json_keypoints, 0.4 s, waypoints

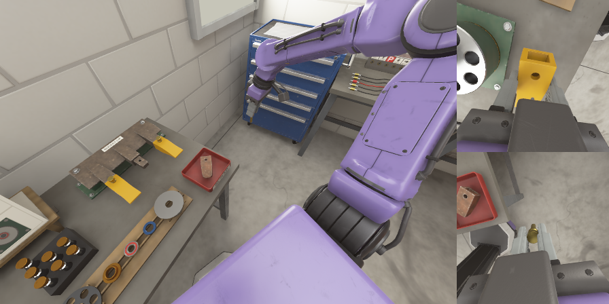R 484 -415 1015, 16 6 -98, 33 -95 0, 18. L 192 485 887, 5 -9 -100, -87 -50 0, 46. Base. Camera 112 -41 1432, 50 -35 -79, -57 -82 0
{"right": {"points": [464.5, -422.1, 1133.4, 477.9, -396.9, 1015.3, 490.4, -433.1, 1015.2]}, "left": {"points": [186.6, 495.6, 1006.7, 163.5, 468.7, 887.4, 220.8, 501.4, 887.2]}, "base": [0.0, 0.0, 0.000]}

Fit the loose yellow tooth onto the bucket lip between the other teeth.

{"right": {"points": [464.8, -423.8, 1132.9, 480.5, -406.4, 1014.8, 487.3, -425.5, 1014.7]}, "left": {"points": [211.7, 465.3, 1108.4, 199.4, 435.8, 989.5, 242.5, 470.9, 989.3]}}
